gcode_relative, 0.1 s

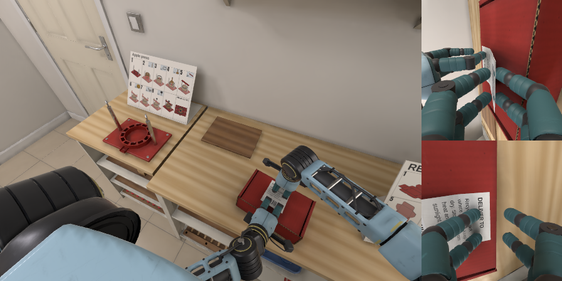R 534 16 98, 30 -1 -95, 95 -3 30, 28, tips 18 -21 130, 19 23 131, -19 23 131, -19 -21 130. L 431 22 104, 91 -3 -42, -42 2 -91, 3, tips 19 10 131, 19 -9 130, -19 -8 131, -19 10 131. Base. Head 35 48. Camera 114 44 696, 55 38 -74, 57 -82 0

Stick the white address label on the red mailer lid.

T1 G91 G1 X0.0 Y0.0 Z0.0 A0.0 B0.0 C0.0 S33.9
T1 M100 (thumb) 0.0 -1.3 0.3
T2 G91 G1 X0.0 Y0.0 Z0.0 A0.0 B0.0 C0.0 S7.0
T2 M100 (thumb) 0.0 -1.2 0.0
T2 M100 (index) 0.0 -1.1 1.2
T2 M100 (middle) 0.0 -1.3 1.3
T2 M100 (ring) 0.0 1.3 0.3
